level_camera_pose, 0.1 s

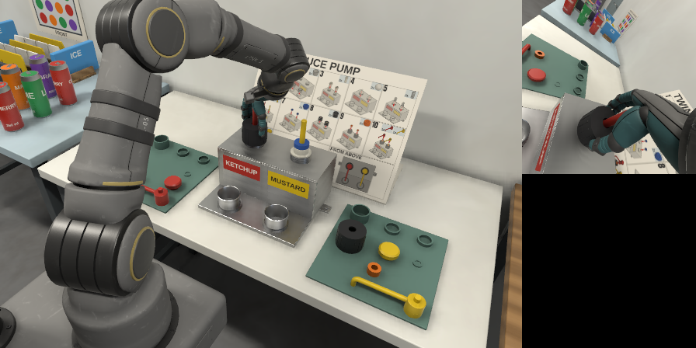R -3 454 788, 0 100 -1, -46 0 89, 51, tips 13 7 105, 20 71 105, 5 70 105. Base. Camera 616, 1 60 80, 100 -2 0
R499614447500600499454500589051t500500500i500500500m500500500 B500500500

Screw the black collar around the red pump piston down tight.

R499614447500600499507501600037t501515499i499492500m500493499
